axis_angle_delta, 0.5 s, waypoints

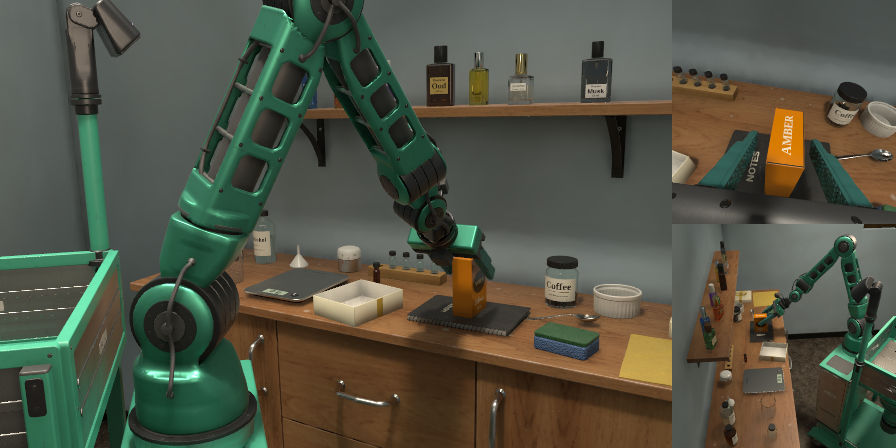R 800 221 102, 57 56 -60, 71 -70 1, 76. Camera 301 -939 456, 19 96 -20, 98 -20 -4

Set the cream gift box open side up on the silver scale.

position: -7.0 -2.3 5.4; rotation: -0.45 0.53 -0.72 4.5; gripper: 6.9
